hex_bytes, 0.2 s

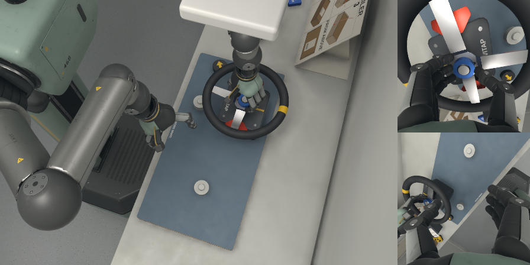R -116 1019 404, 29 96 2, -93 29 -23, 89, tips 0 -54 145, 23 53 147, 0 53 147, -23 53 147. L 92 1129 554, 4 100 -4, -73 5 68, 40, tips 0 29 144, 23 -27 146, 0 -28 147, -23 -22 146. Base. Camera 1283, -4 93 37, 100 5 0

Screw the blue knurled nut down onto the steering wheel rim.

7F97F380580080080049D8008008008008008008008008008008008007F38068097F082ED29D1B8007F07F780081E7FC80080D7FC800800800800802803
